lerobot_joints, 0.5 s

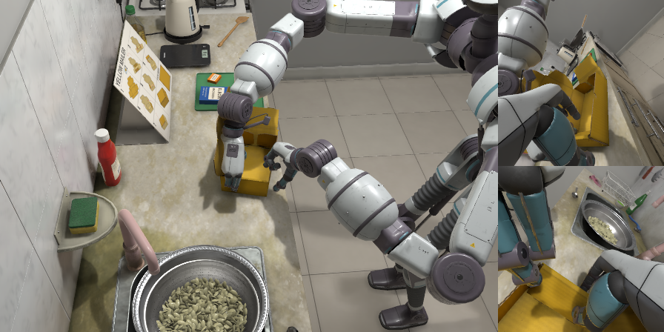R joints 106 21 -105 77 102 -49 -26, 775 60 950, 0 -18 -98, 23 96 -18, 11, tips 21 36 152, 23 81 154, 9 54 85. L joints 61 49 -48 117 66 -55 -28, 661 98 1007, 38 -6 -92, -23 96 -16, 45, tips 21 -16 153, 22 -108 155, 9 -54 92. Torso joints 515. Base. Camera 842 1146 2112, -7 -70 -71, -100 9 1
{"right_j1.pos": 106.2, "right_j2.pos": 20.8, "right_j3.pos": -104.7, "right_j4.pos": 76.9, "right_j5.pos": 101.7, "right_j6.pos": -49.4, "right_j7.pos": -25.8, "right_grip.pos": 10, "right_thumb_x.pos": 21.0, "right_thumb_y.pos": 35.7, "right_thumb_z.pos": 152.0, "right_index_x.pos": 23.1, "right_index_y.pos": 80.9, "right_index_z.pos": 154.1, "right_middle_x.pos": 8.9, "right_middle_y.pos": 54.2, "right_middle_z.pos": 85.4, "left_j1.pos": 61.1, "left_j2.pos": 49.2, "left_j3.pos": -48.2, "left_j4.pos": 117.3, "left_j5.pos": 65.9, "left_j6.pos": -54.9, "left_j7.pos": -28.0, "left_grip.pos": 38, "left_thumb_x.pos": 21.4, "left_thumb_y.pos": -15.7, "left_thumb_z.pos": 153.2, "left_index_x.pos": 21.7, "left_index_y.pos": -107.5, "left_index_z.pos": 155.0, "left_middle_x.pos": 8.9, "left_middle_y.pos": -54.2, "left_middle_z.pos": 92.2, "t1.pos": 515.5, "forward.pos": 0.0, "left.pos": 0.0, "turn_left.pos": 0.0}

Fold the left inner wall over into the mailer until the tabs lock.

{"right_j1.pos": 100.4, "right_j2.pos": 26.7, "right_j3.pos": -99.4, "right_j4.pos": 80.3, "right_j5.pos": 104.7, "right_j6.pos": -39.7, "right_j7.pos": -33.1, "right_grip.pos": 3, "right_thumb_x.pos": 22.3, "right_thumb_y.pos": 41.4, "right_thumb_z.pos": 151.7, "right_index_x.pos": 24.3, "right_index_y.pos": 74.8, "right_index_z.pos": 152.9, "right_middle_x.pos": 8.9, "right_middle_y.pos": 54.4, "right_middle_z.pos": 83.4, "left_j1.pos": 54.0, "left_j2.pos": 54.8, "left_j3.pos": -41.6, "left_j4.pos": 121.2, "left_j5.pos": 64.2, "left_j6.pos": -50.4, "left_j7.pos": -10.1, "left_grip.pos": 31, "left_thumb_x.pos": 21.4, "left_thumb_y.pos": -20.1, "left_thumb_z.pos": 153.2, "left_index_x.pos": 21.7, "left_index_y.pos": -101.7, "left_index_z.pos": 154.9, "left_middle_x.pos": 8.9, "left_middle_y.pos": -54.9, "left_middle_z.pos": 93.2, "t1.pos": 515.3, "forward.pos": 0.0, "left.pos": 0.0, "turn_left.pos": 0.0}
